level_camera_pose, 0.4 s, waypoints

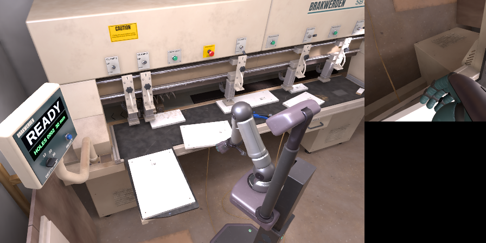R 300 1242 1223, 20 51 84, -71 66 -23, 32, tips 15 23 124, 21 70 125, 4 70 125, -12 71 122, -27 73 109. Base. Camera 1327, 0 64 77, 100 0 0
R575811556520551584429566477032t500500500i500500500m500500500r500500500l500500500 B500500500

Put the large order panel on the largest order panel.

R574817559507528596458588477032m500500499
